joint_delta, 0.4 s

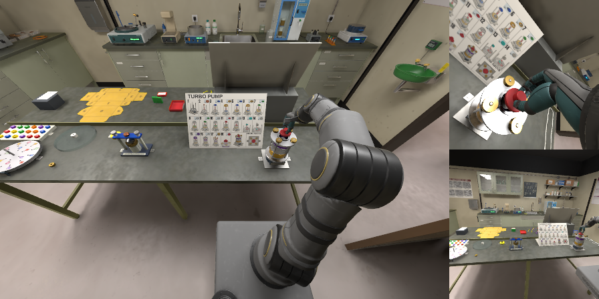R joints 23 11 3 99 18 38 -31, 523 -122 224, -3 0 -100, 100 0 -3, 16, tips 13 26 104, 17 56 105, 3 54 104. Torso joints 569. Base. Head 0 50. Camera 17 159 687, 64 0 -77, 0 -100 0

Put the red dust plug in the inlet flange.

R489525495482474516523485t502518494i500487496m501495498 B500500500
